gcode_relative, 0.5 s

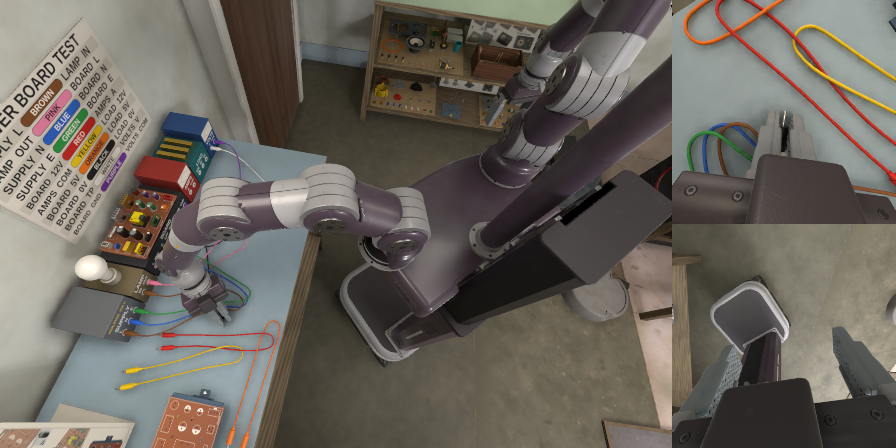R 189 -352 226, 0 0 -100, -35 -94 0, 94. L 183 595 21, -51 0 -86, 2 100 -1, 11. Base. Camera -81 448 872, 35 -27 -90, -56 -83 4

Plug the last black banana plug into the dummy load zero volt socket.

T1 G91 G1 X0.4 Y0.2 Z0.0
T2 G91 G1 X-12.3 Y-1.0 Z-1.0 A0.0 B0.0 C0.0 S0.4
